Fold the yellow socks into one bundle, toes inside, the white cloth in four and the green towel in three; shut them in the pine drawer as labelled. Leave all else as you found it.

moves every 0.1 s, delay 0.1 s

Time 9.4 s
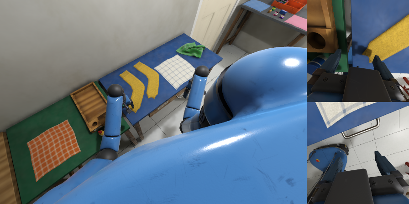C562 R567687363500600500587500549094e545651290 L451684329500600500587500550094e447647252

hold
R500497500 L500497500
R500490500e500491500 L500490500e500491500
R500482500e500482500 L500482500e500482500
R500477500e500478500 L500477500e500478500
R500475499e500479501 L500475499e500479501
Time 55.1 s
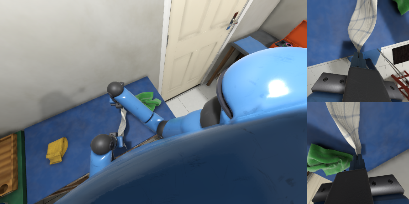C562 R445676332487599509401488488002e514649286 L452676277502598521599496511002e442651192

R484507501499487496500 L510506496498487495500
R479516497496492491500 L495516494494492498500
R475523494494498487500 L481523492490497500500
R469525491496500488500 L468525490490500499500
R463524488500500490500 L461525488492501496500
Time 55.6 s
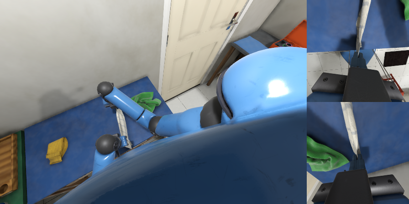C562 R435682332498600503405499470002e502644291 L453682275504599514595492530002e442651192

R461524487502500492500 L461525487495500495500
R462525487502500494500 L462525487497500495500
R463526487504501500500 L462527488499501494500
R463528488508501507500 L462529489501500494500
R469527490508500511500 L468526490501500496500
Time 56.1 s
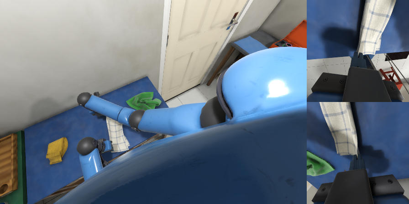C562 R414696325511599506405512470002e481630293 L432696268515599505594484530002e456650193

R477523493507500512500 L477522492501500498500
R486517496504500509500 L486517496501500499500
R493513498 L493512498
R498508500 L497507499
hold
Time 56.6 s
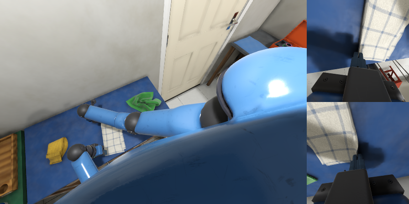C562 R402707322496599515404501471002e478628289 L421708264520598507593479530002e459651198

hold
hold
R500501500501500500532 L500500500500500500532
hold
hold
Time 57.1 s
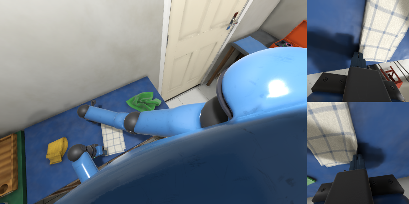C562 R402708321496599516404501471002e478628289 L421708264520598507593479530002e460651198

R501501501
hold
hold
hold
hold
R498499499500500501500
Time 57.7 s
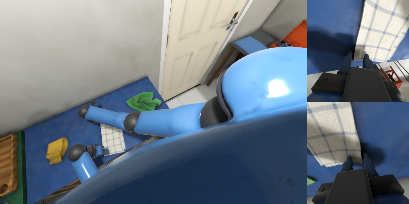C562 R402708322496599516404501471034e478628289 L421708264520598507593479530034e460651198

R495497498501500504500 L498499500
R491496497501500505500 L495498499
R489496496501500504500 L493497498
R489490497501501501500 L491495497
R493478498499501497500 L490494496
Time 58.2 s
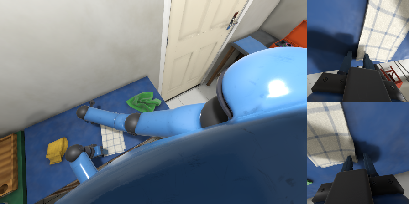C562 R398706320490598518404496471034e478629288 L418707264520598507593479530034e459651200

R501471503498504496500 L491490498500501500500
R517479511497511497500 L495482502500502500500
R531491518497516499500 L500478509500504501500
R536497520498517500500 L505481519501507501500
R536499520499518501500 L509487527501509501500
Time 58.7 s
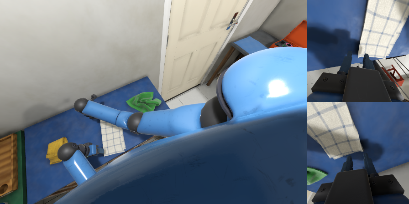C562 R406696326497599515401499489034e481630290 L416699266519598506595480525034e458652203

R534499520499518501500 L512493533502511502500
R534500521498518500500 L514498537503513502500
R535500520498518500500 L515499538503514501500
R535499520499518501500 L515499539503514501500
R535499520499518501500 L515499539503514502500
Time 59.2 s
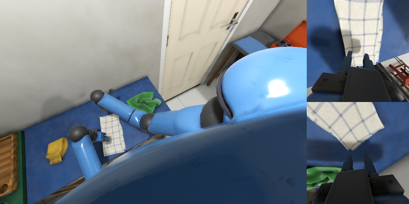C562 R425696337500599512403497524034e495639292 L423696285518598506598482501034e449654210

R535499520498518501500 L515498539502514502500
R535499520498518501500 L515498539502514502500
R534500520499518500500 L515499539503514502500
R534499520499517500500 L515499539503514502500
R535499521498518501500 L515498539503514501500
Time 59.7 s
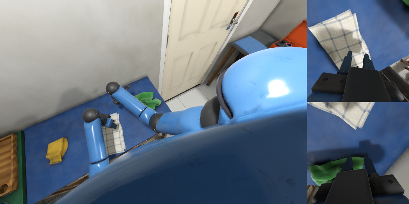C562 R445696348502600509417496556034e506644294 L431696307515599505596487474034e442653226

R535499521498518501500 L515498539503514501500
R535499520499518501500 L515498538503513502500
R534499520499518501500 L514498538503513502500
R535499519498517500500 L514499538503514502500
R535499520498517500500 L515499539503514502500
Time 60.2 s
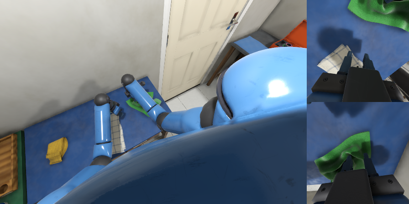C562 R464695359501600505441497581034e515646296 L439695329513599506586492449034e441649244

R534499521499518501500 L515498539503514502500
R534499520499518501500 L514498538503513502500
R535499520499518501500 L514498536503513502500
R535499520499518501500 L513498533502512501500
R532498518499516500500 L511499529502510501500
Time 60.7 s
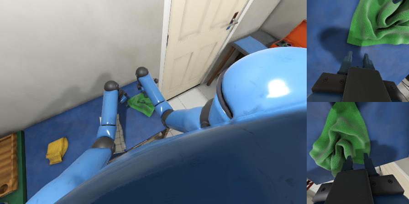C562 R484695371500600502472498596034e521647300 L447695350511599508569498428034e443641263

R526499515499513500500 L508499523502508501500
R518499511499510500500 L506499516502506501500
R508499505 L503499507
L500499501
hold
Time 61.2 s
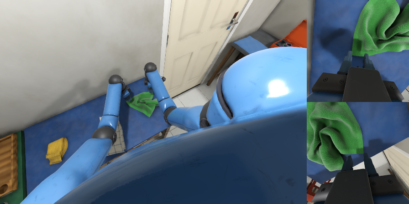C562 R494694377500600500490500600034e524646303 L451695359511599509561500421034e445633274

hold
R500512499 L500512499
R500524499 L501524499
R500529499 L501528499
R500527499 L501527499
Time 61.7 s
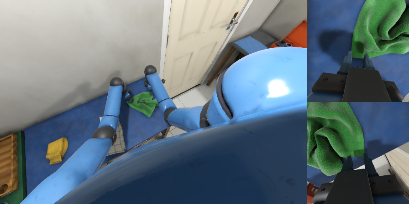C562 R494701377500600500490500599034e524646303 L451701358511599509561500421034e445633274

R500522499 L501522499
R500515499 L500515499
R500507500 L500507500
L500504499
R500503500
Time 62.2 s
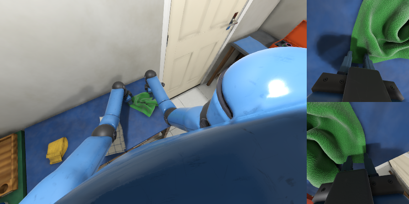C562 R493709377500600500490500599034e524646304 L451709359511599509561500421034e445632277

hold
R500503500500500500490 L500504499499500500490
R500503498500500500490 L501504498500500500490
R500503497499500500490 L502504497500500500490
R500503496499500500490 L502504496
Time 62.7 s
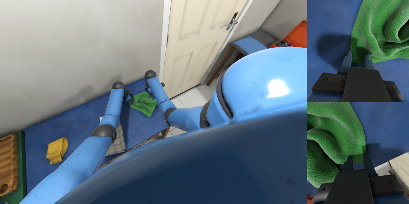C562 R493709376500600500490500599026e525647303 L451709359511599509561501421034e445632276

R501503497500500500490 L502505496
R501503496500500500490 L502504496500500500490
R501503495500500500490 L503504495500500500490
R500503495 L502504496499500500493
R500503496499500500493 L503504495499500500493
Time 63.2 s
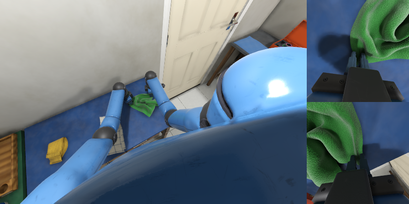C562 R494709375500600501490499599014e525647301 L452709357511599509561501421008e445633274

R501503496499500500493 L502505496
R501503496 L502504496
L502504496
hold
L501504497499500499490
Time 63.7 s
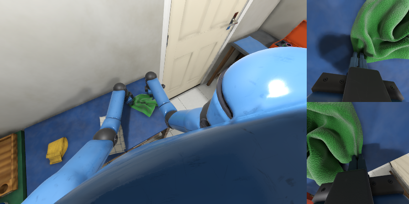C562 R494709373500600501490499599006e526648300 L453709356511599509561501421006e446634273

hold
hold
R501492500501496500500 L500493497500502502500
R502479502502491501500 L500481496501503505500
R502468504504487501500 L501468496501504506500
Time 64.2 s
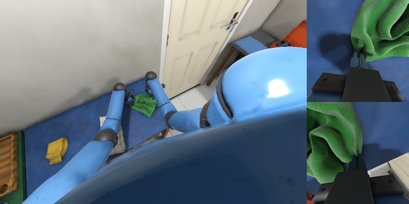C562 R494707373500600502485498599006e526648299 L453707355509599509560502420004e446635271

R502461504505484501500 L500461495501505507500
R502457504505484502500 L499457496502505508500
R502456506506485502500 L499457497502505508500
R500455510507486502500 L497455502502504507500
R498453514508489503500 L496452507502503506500
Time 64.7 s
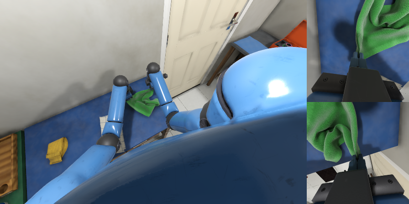C562 R495684376494599512458487590006e527649298 L453685353496599512552513415004e449638267

R496453517508494504500 L495452513503502505500
R495453520509498504490 L494453517504501504500
R494454521509499504500 L493454519505500503500
R494454521509499504500 L492454520505500503500
R494454521510500504500 L492454521505500503500
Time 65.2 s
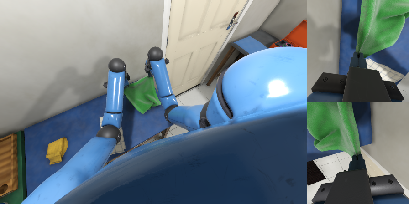C562 R493658386486595527452470582005e525645306 L449658361489597520549523416004e450632275

R494454521510500505500 L492454521505500503500
R494454521510500505500 L493454520505500503500
R494453521510500505500 L493453520505500503500
R494454521509500505500 L493454520505500503500
R494454521509500504500 L492454520506500503500
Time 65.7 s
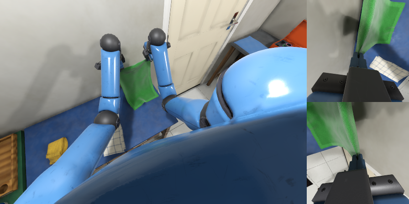C562 R489632398478587544456451575005e522638317 L445632373484594528547533418004e450620287

R494455520510500504500 L492455519505500503500
R495458518509500504500 L493459518505500503500
R496467515507500504500 L495467514504500502500
R497478510505500503500 L497477509503500502500
R499489505503500501500 L498488504
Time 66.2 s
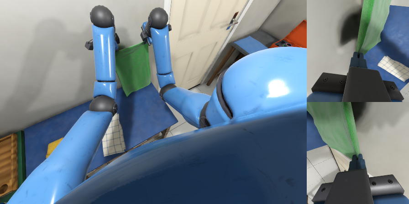C562 R486611408472578556460437567005e519629329 L442611382480591536545541421004e450605296

R500496501
hold
hold
hold
hold
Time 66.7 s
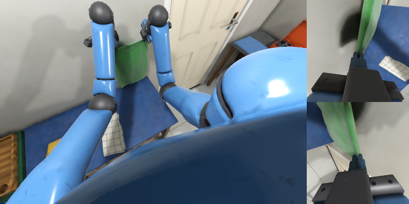C562 R486609409472577557460436566005e518628330 L441609383479591537545542421004e450604297

hold
hold
hold
hold
hold
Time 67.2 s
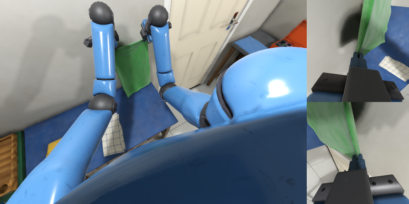C562 R486609409472577557460436566005e518628330 L441609383479591537545542421004e450604297

hold
hold
hold
hold
hold
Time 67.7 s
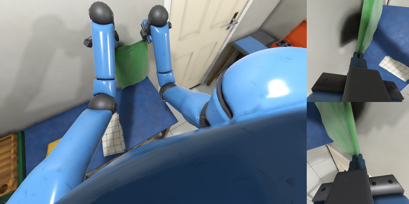C562 R486609409472577557460436566005e518628330 L441609383479591537545542421004e450604297

hold
hold
hold
hold
hold
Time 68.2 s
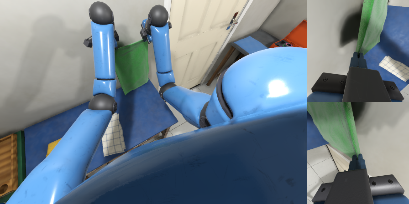C562 R486609409472577557460436566005e518628330 L441609383479591537545542421004e450604297

hold
hold
hold
hold
hold
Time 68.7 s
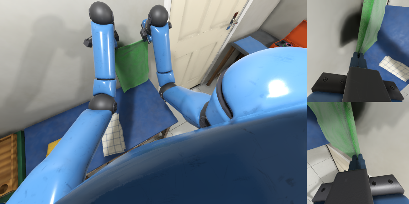C562 R486609409472577557460436566005e518628330 L441609383479591537545542421004e450604297

hold
hold
hold
hold
hold
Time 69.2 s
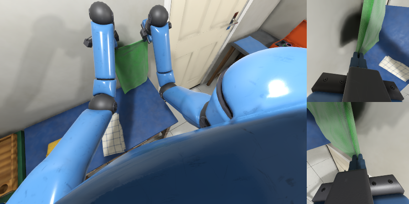C562 R486609409472577557460436566005e518628330 L441609383479591537545542421004e450604297

hold
hold
hold
hold
hold
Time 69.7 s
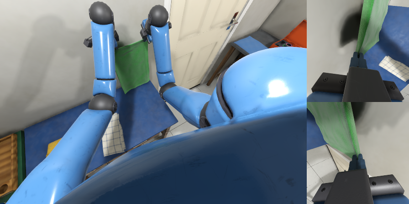C562 R486609409472577557460436566005e518628330 L441609383479591537545542421004e450604297

hold
hold
hold
hold
hold
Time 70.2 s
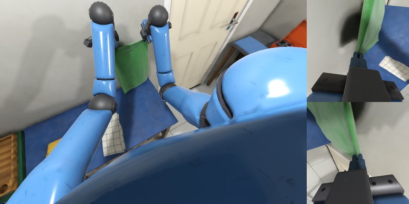C562 R486609409472577557460436566005e518628330 L441609383479591537545542421004e450604297

hold
hold
hold
hold
hold
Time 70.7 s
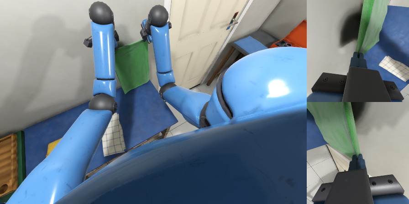C562 R486609409472577557460436566005e518628330 L441609383479591537545542421004e450604297

hold
hold
B497500500
B488502500
B476504500
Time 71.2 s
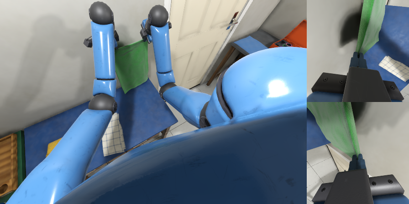C562 R486609408472577557460436566005e518628329 L442610383479591537545542421004e450604297

B463506500
B453507500
B445508499
B441509499
B440510500
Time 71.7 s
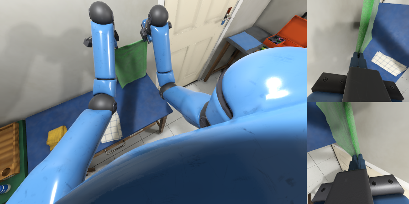C562 R486609409472577557460436566005e517628333 L441609383479591537545542421004e449604301

B441510500
B444509500
B451507500
B459506500
B469505500
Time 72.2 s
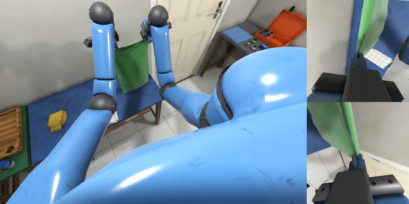C562 R486609409472577557460436566005e517628333 L441609383479590537545543422004e449604301

B482503500
B494501500
hold
hold
hold
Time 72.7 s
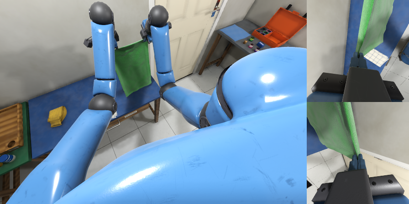C562 R486609409472577557460436566005e519628329 L442609383479591537545542421004e450604297

hold
hold
hold
hold
hold
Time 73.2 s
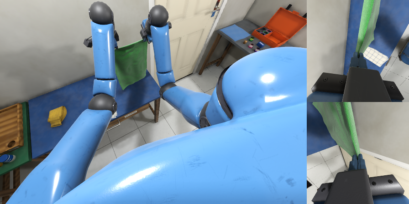C562 R486609409471577557460436566005e518628331 L441609383479590537545543421004e450604298

hold
hold
hold
hold
R492501506496500498500 L492501506
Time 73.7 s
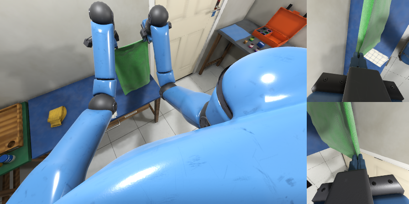C562 R486609409472577557460436566005e518628330 L441609383479591537545542421004e450604297

R482504514491500497500 L482504514
R474507520490500497500 L474507520
R473510518491500497500 L473509519
R489514498496500499500 L488514499
R508518477502500501500 L507517476
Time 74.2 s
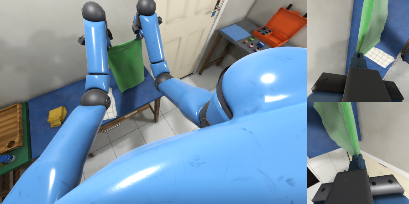C562 R476613415475586545457449574004e513618336 L431613390479591536545542421004e445599299

R520520463506500503500 L520519463
R525520459507500503500 L525520459502500502500
R524523460 L524523460503500503500
R522526461500500501500 L521526462504500503500
R521527463 L520527463505500503500
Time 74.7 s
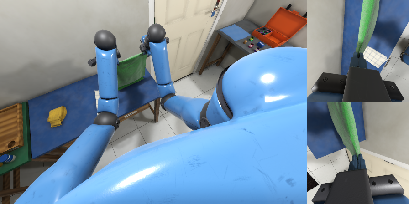C562 R486625397472581552459441570005e519637320 L441625371477588541544547423004e449621287

R521527463 L520528462505500503500
R521527462499500500500 L521527463505500503500
R519528468497500500500 L519528468505500503500
R505531493496500499500 L504531493502500502500
R488533521496500498500 L488534522498500499500
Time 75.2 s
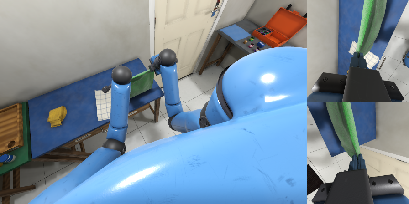C562 R496641379472582549459443571004e529649298 L452641353472583549541556428004e455640264

R479535536496500498500 L479536536496500498500
R478536539496500498500 L477535539496500498500
R480534536496500498500 L478533537496500497500
R481531533497501498500 L480531534497500497500
R481530533497501498500 L481531534497500498500
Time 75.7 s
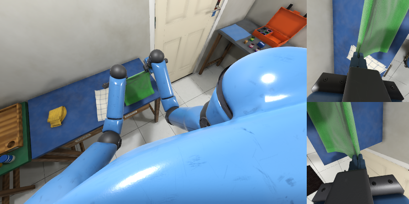C562 R486660396475587542457451576004e527646303 L442660370476587542543549424004e451636269

R481531534497500498500 L480531534497500498500
R482533532497500498500 L481533532497500498500
R485534526 L485535527498500498500
R498533504502500500500 L497533504502500500500
R512531478505500503500 L511531478505500503500
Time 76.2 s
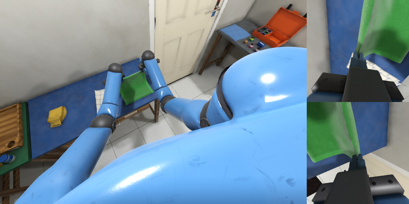C562 R477679411478590538456456578004e520638316 L433679386478590538545544422004e446623283

R520530465507500504500 L519530465507500504500
R521528463508500504500 L520528464508500504500
R519529467507500504500 L519529467507500504500
R516529472506500504500 L516530471506500504500
R512525479506500503500 L512525478505500503500
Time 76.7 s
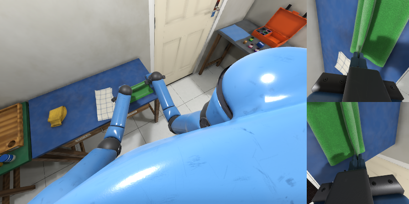C562 R487696395472582549459443572004e530650294 L442696370472582549541557428004e449641264

R510518484505500502500 L509518484505500503500
R508513487504500502500 L507513487504500503500
R506509489504500502500 L506510489503500502500
R503505494 L504505494502500501500
R501502498501500501500
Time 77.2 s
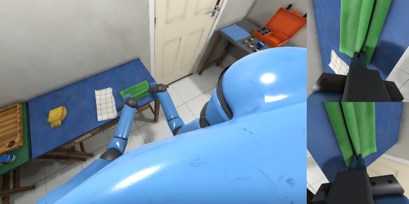C562 R492705387468577555462436567004e535653279 L447705361468577555538564433004e451647251

R500501500
hold
R500499500500500500524 L499500500500500500524
hold
hold
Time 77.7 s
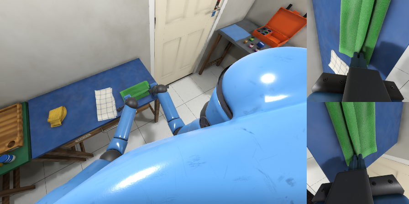C562 R492705386468577556462436567004e536653278 L447705361468577556538564433004e451647251

R500500500
hold
hold
hold
hold
L501500499
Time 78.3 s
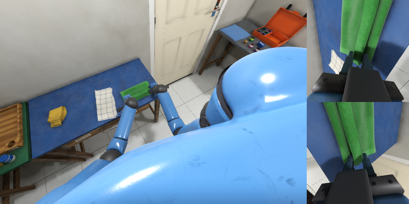C562 R492705387468576556462436566028e536653278 L447705361468577556538564433028e451647251

R502498496 L503498495
R505495491 L505495491
R506494489 L507493488
R506492489 L508491487
R507492489 L508490486
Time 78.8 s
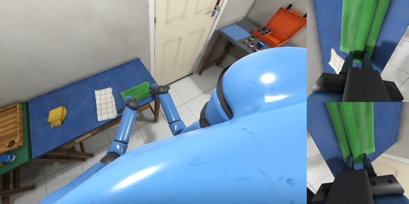C562 R494703383468577556462436567028e537654275 L449702357468577556538564433028e452648247

R507491488 L507488484
R508485485 L503487475
R510476483 L498487465
R510466483 L489494456
R508458485 L480501452
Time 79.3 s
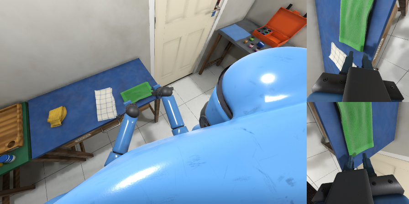C562 R499693374468577556462436567028e540654266 L451696342469577556538564433028e450652234

R506456488 L476505451
R505459491 L476506451
R504468493 L475506452
R503478495 L473507456
R502488498 L468509463
